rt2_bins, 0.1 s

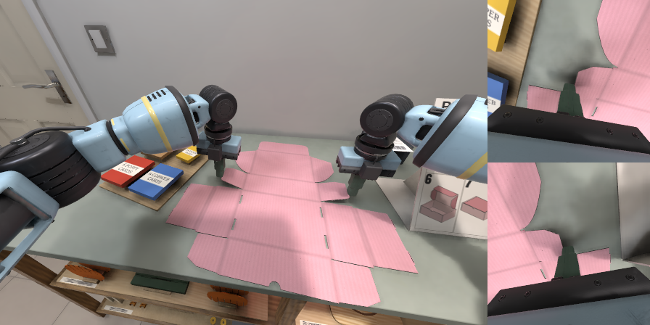R 594 -237 40, 0 -5 -100, -10 -99 5, 0. L 624 131 39, 1 6 -100, -8 -100 -6, 0. Base. Camera 231 11 381, 79 10 -60, 12 -99 0

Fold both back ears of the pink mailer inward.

0 128 131 132 128 128 128 254 128 125 132 128 128 128 255 128 128 128
